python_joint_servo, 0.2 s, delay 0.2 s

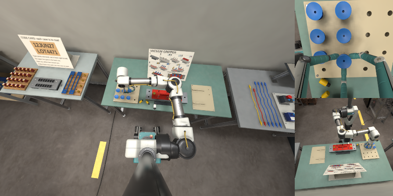R joints 95 1 -88 93 91 -92 129, 518 183 70, 0 0 -100, 81 -59 0, 30, tips 0 -21 199, 18 11 199, -20 11 199. Torso joints 296. Base. Camera 104 -1 955, 36 1 -93, 1 -100 0
arm.servo_j([1.665, 0.014, -1.540, 1.625, 1.581, -1.605, 2.246])
arm.gripper.move(0.030)
arm.move_thumb(0.000, -0.021, 0.199)
arm.move_index(0.018, 0.011, 0.199)
arm.move_middle(-0.020, 0.011, 0.199)
torso.move(0.296)
base.move(0.000, 0.000, 0.000)

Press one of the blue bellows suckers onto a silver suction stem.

arm.servo_j([1.716, 0.217, -1.465, 1.858, 1.663, -1.671, 2.284])
arm.gripper.move(0.015)
arm.move_thumb(0.000, -0.009, 0.195)
arm.move_index(0.001, 0.001, 0.193)
arm.move_middle(-0.003, 0.002, 0.194)
